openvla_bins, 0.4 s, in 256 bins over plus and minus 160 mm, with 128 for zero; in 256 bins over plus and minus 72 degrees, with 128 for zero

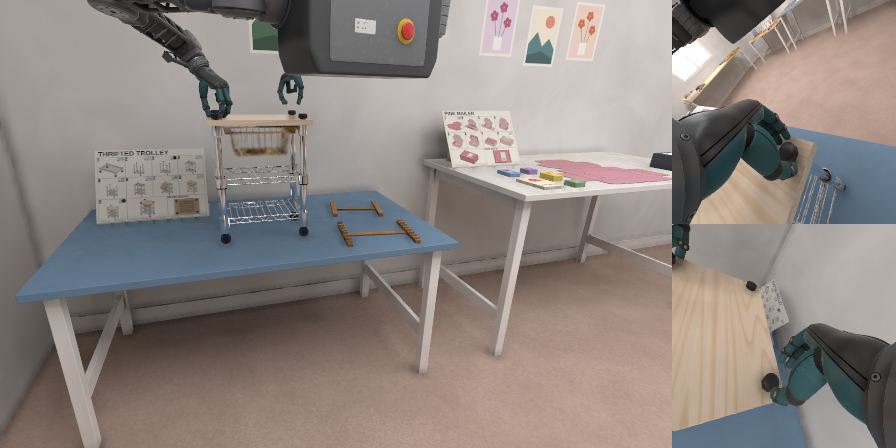R -167 -462 1419, -1 94 35, -94 -13 31, 41, tips 15 19 124, 24 75 125, 6 75 125, -10 40 66. L -379 -348 1187, -1 94 35, -91 -15 39, 38, tips 15 -20 125, 24 -73 126, 7 -73 126, -10 -40 65. Base. Camera 529, 2 -94 -34

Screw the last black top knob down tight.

128 128 128 128 128 128 109 128 128 128 128 128 128 128 128 128 128 128 128 127 128 129 128 49 98 99 128 128 128 128 128 128 128 128 128 128 128 128 128 128 128
